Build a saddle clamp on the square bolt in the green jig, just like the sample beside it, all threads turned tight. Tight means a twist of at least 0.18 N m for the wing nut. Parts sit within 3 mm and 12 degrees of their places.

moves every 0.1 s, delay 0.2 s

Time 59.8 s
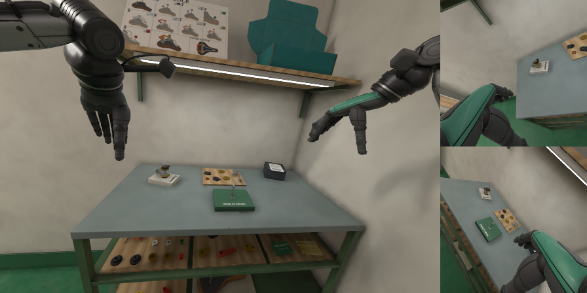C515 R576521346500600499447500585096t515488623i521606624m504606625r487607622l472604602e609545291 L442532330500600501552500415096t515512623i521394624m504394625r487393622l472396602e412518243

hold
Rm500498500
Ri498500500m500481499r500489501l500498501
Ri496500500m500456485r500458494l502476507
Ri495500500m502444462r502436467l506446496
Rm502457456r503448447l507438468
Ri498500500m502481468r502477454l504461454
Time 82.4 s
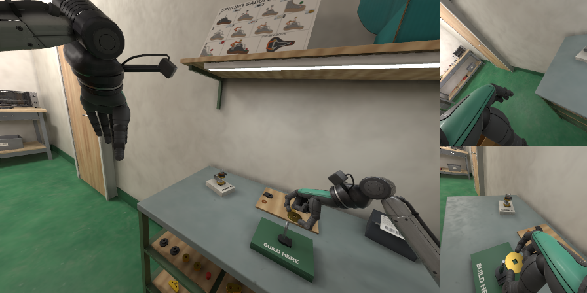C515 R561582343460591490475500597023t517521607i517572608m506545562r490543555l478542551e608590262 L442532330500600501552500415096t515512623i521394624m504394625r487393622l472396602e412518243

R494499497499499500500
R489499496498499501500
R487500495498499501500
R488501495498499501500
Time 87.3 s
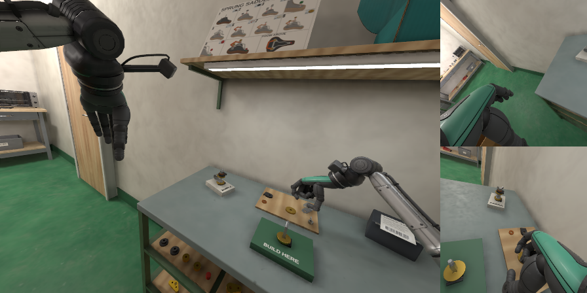C515 R582582366480597490459501591020t516522606i517570607m506544574r490540566l479539559e612572278 L442532330500600501552500415096t515512623i521394624m504394625r487393622l472396602e412518243

R539517537507492489500i499506502e498475519
R533519531505495492500t500498500
R525520522503497495500
R514513512
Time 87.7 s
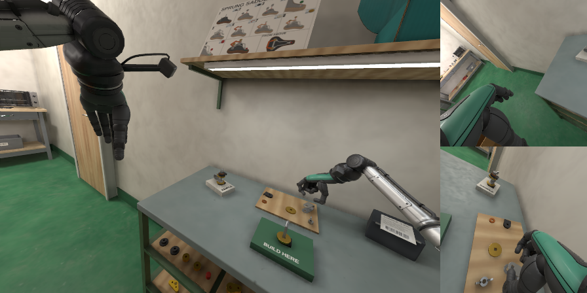C515 R599588383496600497448500585021t516522606i517572608m506544575r490540566l479539560e611561286 L442531330500600501552500415096t515512623i521394624m504394625r487393622l472396602e412518243

R505505504502500499500
hold
hold
hold
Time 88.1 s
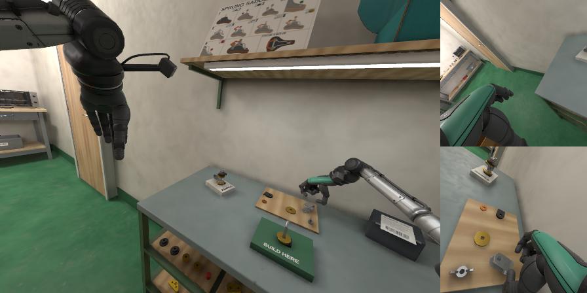C515 R604593388499600500446500584021t517522606i517572608m506544575r490540566l479539560e610559288 L442531330500600501552500415096t515512623i521394624m504394625r487393622l472396602e412518243

hold
R499511500500501500500
R499519500500502500500
R500517500
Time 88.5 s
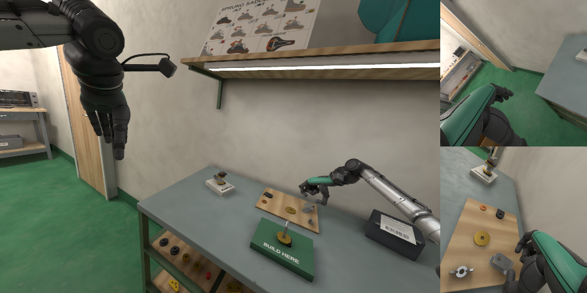C515 R604594388499600500447499585021t517522606i517572608m506544575r490540566l479539560e610560288 L442531330500600501552500415096t515512623i521394624m504394625r487393622l472396602e412518243

R500509500
R500505500
R500504499
R500503499
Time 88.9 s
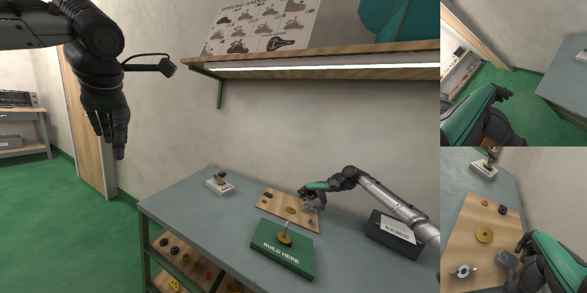C515 R604600388499600500448499585021t517522606i517572608m506544575r490540566l479539560e610562287 L442531330500600501552500415096t515512623i521394624m504394625r487393622l472396602e412518243

hold
hold
Rt500503500i500497500
Rt501505500i501495500
Ri501495500
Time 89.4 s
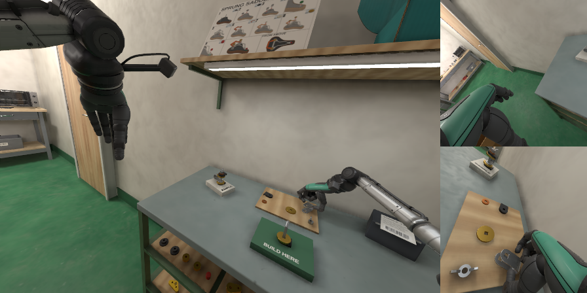C515 R604601388499600500448499585020t517522606i517571608m506544575r490540566l479539560e610562287 L442531330500600501552500415096t515512623i521394624m504394625r487393622l472396602e412518243

Ri501495500
Rt500502500i500495500
Ri500495500
Rt500498500i500499500
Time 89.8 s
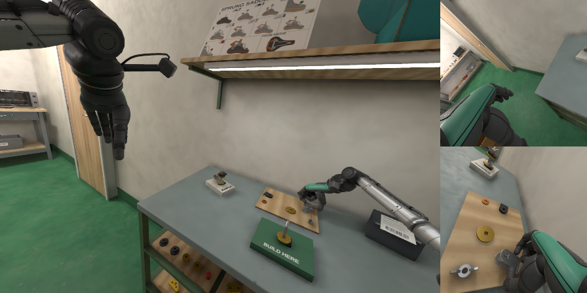C515 R604601388499600500448499585013t518527606i518565608m506544575r490540566l479539560e610562287 L442531330500600501552500415096t515512623i521394624m504394625r487393622l472396602e412518243

R500500500t500506497i501493496m500500498r500500498l500500499
Rt501515494i503486492m500500497r500500497l501500497
Rt502521491i504482489m500500497
Rt502517492i503484491m500500497r500500497l501501497
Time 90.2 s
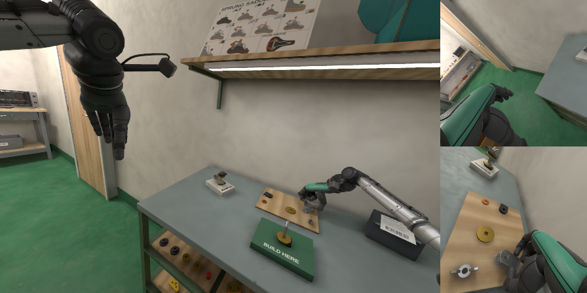C515 R604601388499600500448499585011t517528606i518563607m506544573r490540565l479539559e610562287 L442531330500600501552500415096t515512623i521394624m504394625r487393622l472396602e412518243

Rt502516493i503484492m500500497r500500497l501501497
Rt501513495i502487494m500500497
Rt501509497i502489496m500500497r500501497l500500498
Rt500506497i501492497l499501499
